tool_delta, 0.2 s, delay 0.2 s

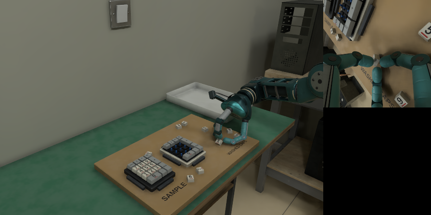R 184 460 736, -49 73 -47, 53 68 50, 13, tips 0 -16 137, 12 7 137, -13 7 137. Base. Camera 1350, 0 43 91, 100 0 0

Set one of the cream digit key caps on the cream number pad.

R499495491489500500512t500494500i507504500m494504500
